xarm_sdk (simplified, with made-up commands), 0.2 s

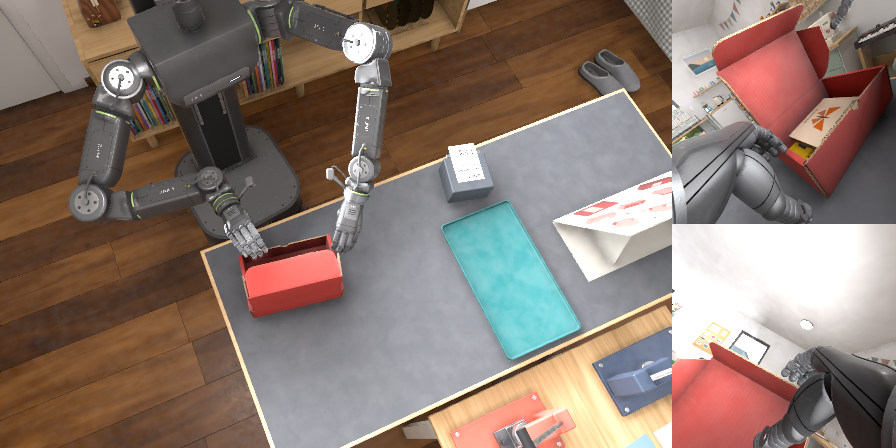R 601 -123 222, 86 12 -49, 50 -12 86, 68, tips 13 -2 105, 17 78 105, 3 80 105, -10 81 102, -23 82 89. L 626 73 78, 4 -30 -95, -75 62 -23, 65, tips 13 -2 104, 18 -76 105, 3 -81 105, -10 -81 102, -23 -80 90. Base. Camera 1031 -221 1440, -30 21 -93, 53 85 3
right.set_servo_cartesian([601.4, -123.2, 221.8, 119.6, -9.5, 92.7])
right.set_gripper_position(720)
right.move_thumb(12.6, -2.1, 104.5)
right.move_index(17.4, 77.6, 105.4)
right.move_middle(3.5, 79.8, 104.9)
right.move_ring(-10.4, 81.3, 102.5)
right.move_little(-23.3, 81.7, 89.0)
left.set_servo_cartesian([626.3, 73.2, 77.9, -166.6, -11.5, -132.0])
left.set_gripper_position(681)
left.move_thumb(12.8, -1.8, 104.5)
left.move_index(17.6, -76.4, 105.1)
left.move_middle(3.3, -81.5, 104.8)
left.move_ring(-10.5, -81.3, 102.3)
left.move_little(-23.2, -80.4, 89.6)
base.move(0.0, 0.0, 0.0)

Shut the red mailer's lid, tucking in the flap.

right.set_servo_cartesian([584.9, -124.5, 245.7, 126.8, -12.1, 91.9])
right.set_gripper_position(596)
right.move_thumb(12.6, 12.9, 105.5)
right.move_index(17.4, 71.6, 106.4)
right.move_middle(3.5, 76.8, 105.9)
right.move_ring(-10.4, 74.3, 102.4)
right.move_little(-23.4, 75.7, 91.0)
left.set_servo_cartesian([628.1, 75.5, 88.5, -160.0, -7.8, -141.6])
left.set_gripper_position(452)
left.move_thumb(12.8, -14.8, 104.5)
left.move_index(17.6, -63.4, 105.1)
left.move_middle(3.3, -69.5, 104.8)
left.move_ring(-10.5, -69.3, 102.3)
left.move_little(-23.2, -71.4, 91.6)
